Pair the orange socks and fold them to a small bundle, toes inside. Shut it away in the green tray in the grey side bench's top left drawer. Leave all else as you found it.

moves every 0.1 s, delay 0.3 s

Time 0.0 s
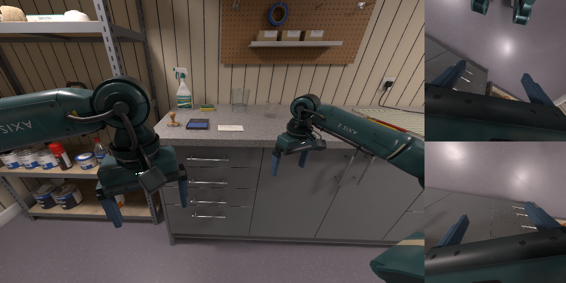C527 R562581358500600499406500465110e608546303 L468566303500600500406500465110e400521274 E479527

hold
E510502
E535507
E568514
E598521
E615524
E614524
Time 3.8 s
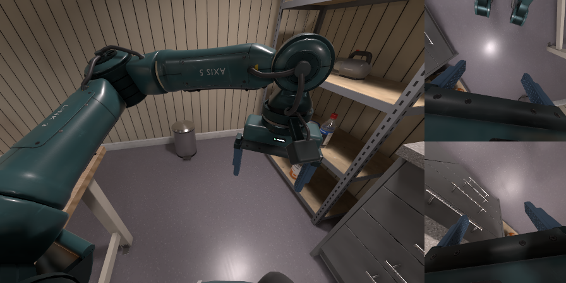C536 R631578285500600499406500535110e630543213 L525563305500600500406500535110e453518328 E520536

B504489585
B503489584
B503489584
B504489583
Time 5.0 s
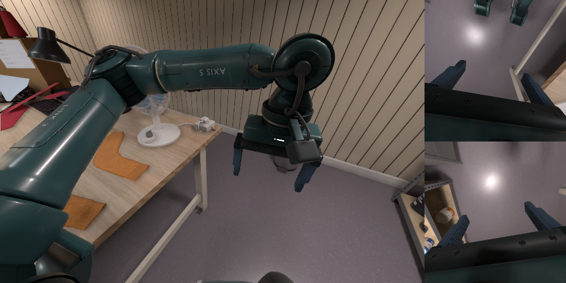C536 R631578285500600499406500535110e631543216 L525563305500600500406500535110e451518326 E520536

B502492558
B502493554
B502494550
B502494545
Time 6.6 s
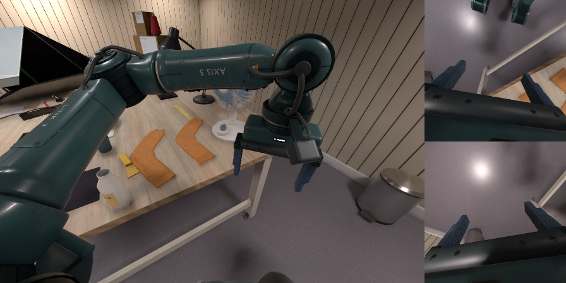C536 R631578285500600499406500535110e630543213 L525563305500600500406500535110e453518328 E520536

R455502507502490499460 L484504524500500500460
R445502508502488499460 L480505529501501500460
R445502507502488500460 L480505529501501500460
R445502507503488500460 L481505529501500500460
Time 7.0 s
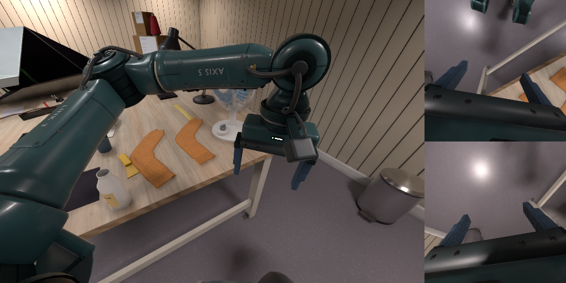C536 R621579286501600501404501527091e630543214 L521564310500600500406500535090e449520329 E520536

R444502508503488500467 L481505529501500499467
R445503508502488501500 L481505529
R445503508502488501500e495502533 L481505529501501500500
R445502508503488501500 L481505529
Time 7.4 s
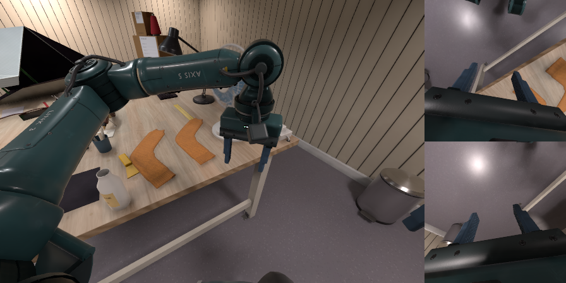C536 R600579289502600504401501512059e629545223 L514565321500600501407500536059e438523329 E520536

R445502507503488501500 L481504528
R445502507502488501500 L481504528
R445502508502488501500 L481505529501501500500e484502497
R445503508503488501500 L480505529
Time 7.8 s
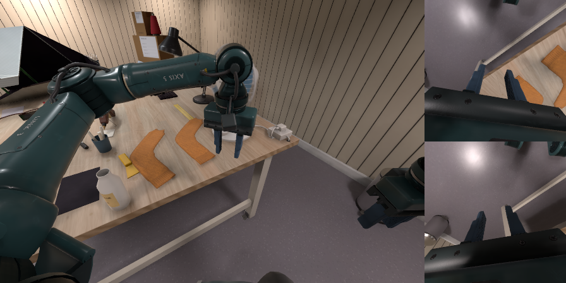C536 R576580293500600509400500493040e626547239 L506568334501600502407500537039e430526329 E520536

R445503508503488501500 L481504529
R445502508502488501500 L481505529501500499500
R445502508502488501500 L481505529
R445502507503488501500 L481505528501501500500
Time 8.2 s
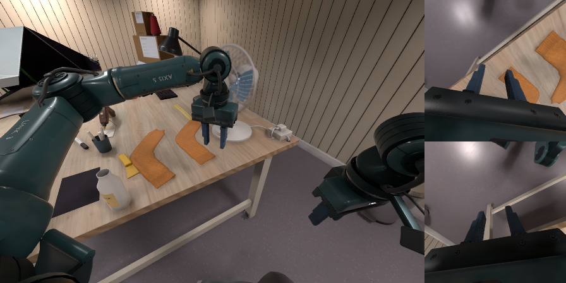C536 R548582297497599512404500473040e615548260 L496570349501600502407500538039e424528328 E520536

R445502508503488502500 L481505529
R445503508503488502500 L481505529501500500500
R449502507502489502500 L482504527
R468501504501493501500 L489502516501500500500
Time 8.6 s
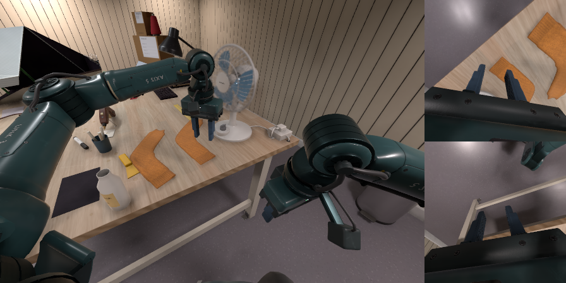C536 R527583300494599515409501458040e598549277 L489572360502600503408500538039e420530327 E520536

L497501505
R500500500
hold
B501500501
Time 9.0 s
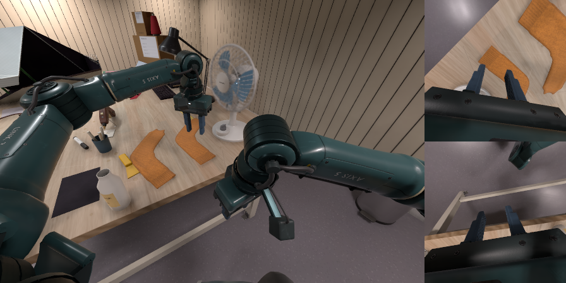C536 R509584302491598516416500446040e587548284 L483574369502600504408500538039e419531326 E520536

B507503505
B518509513
B531516523
R500501502500500500500 B542522531
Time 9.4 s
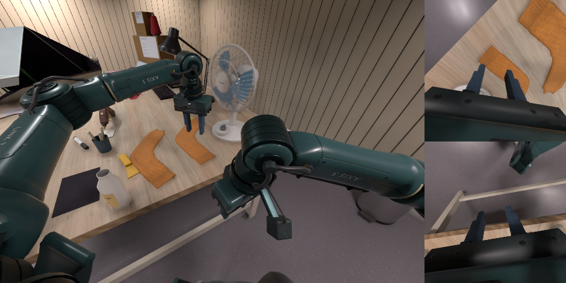C536 R509583303490598516415500447040e586548285 L483574369502600505408500538039e418531327 E520536

B549525536
B552527539
B552527539
B549526537
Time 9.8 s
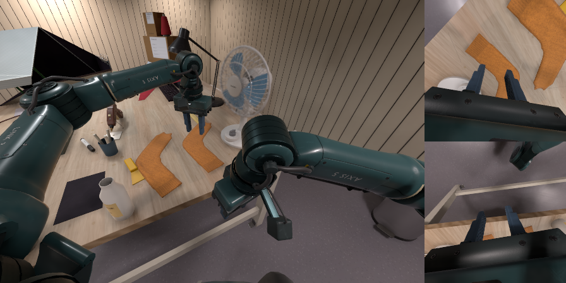C536 R510584303490598516416500447040e587548284 L483574369502600505408500538039e419531326 E520536

B543522532
B534517525
B522511517
B509505508
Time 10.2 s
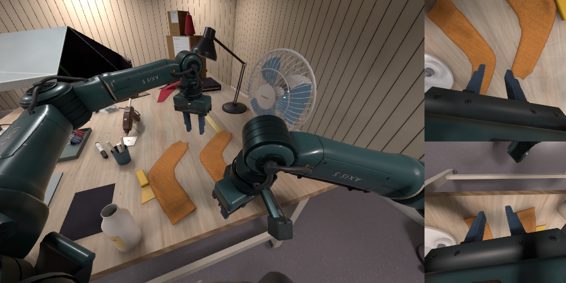C536 R510584302490598516416500447040e586548287 L483574369502600504408500538039e417531328 E520536

hold
hold
hold
hold
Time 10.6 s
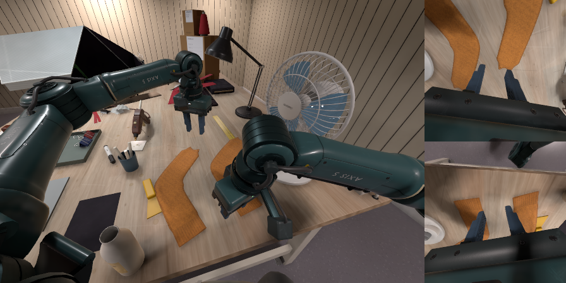C536 R510584302490598516415500447040e587548283 L483574369502600504408500538039e419531326 E520536

hold
hold
R482505498 L495515509
R464511496 L490530518
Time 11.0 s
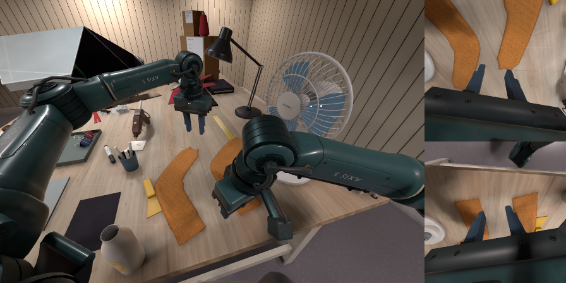C536 R510584303490598516416500447040e587548284 L483574369502600505408500538039e419531326 E520536

R457515496 L487537521500499500500
R461517497 L490536519
R468523499 L493536514
R476528501 L496536509
